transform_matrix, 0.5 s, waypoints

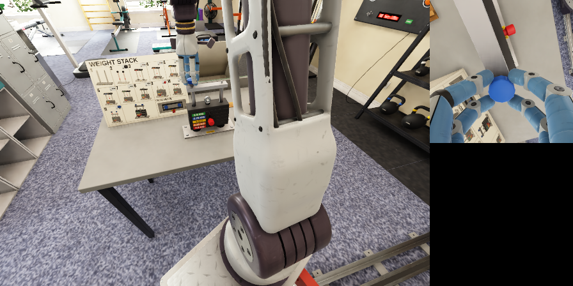R 800 -180 1057, -1 0 -100, -71 70 1, 17, tips 18 -17 146, 18 16 147, -18 15 147, -18 -17 146. Base. Head -41 46. Camera 291 138 1329, 53 -45 -72, -65 -76 0
matrix: -0.702 -0.712 -0.007 0.800 -0.713 0.702 0.001 -0.180 0.004 0.005 -1.000 1.057; gripper: 0.017; thumb: 0.018 -0.017 0.146; index: 0.018 0.016 0.147; middle: -0.018 0.015 0.147; ring: -0.018 -0.017 0.146
base: 0.000 0.000 0.000
head: -0.707 0.804

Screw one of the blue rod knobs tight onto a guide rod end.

matrix: -0.920 -0.392 -0.012 0.800 -0.392 0.920 0.002 -0.180 0.010 0.007 -1.000 1.057; gripper: 0.000; thumb: 0.018 -0.008 0.143; index: 0.018 0.004 0.142; middle: -0.018 0.002 0.142; ring: -0.018 -0.005 0.142
